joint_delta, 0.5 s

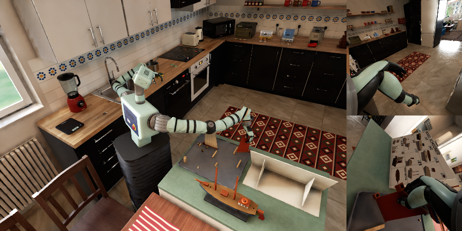R joints 68 51 -34 39 82 -142 147, 541 -545 138, -16 6 -99, -31 -95 -1, 0, tips 14 35 104, 18 47 106, 4 42 103. L joints -11 85 37 107 135 -78 46, 403 402 298, 0 -57 -82, -100 0 0, 62, tips 13 -2 105, 20 -77 106, 5 -77 106. Torso joints 273. Base. Camera -430 -1172 1164, 42 69 -58, 82 -56 -7

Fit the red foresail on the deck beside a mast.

R375627551765602471462500t498515493i499493497m500493496 L500499499500499501499501t500500500i500500500m500500500 B500500500
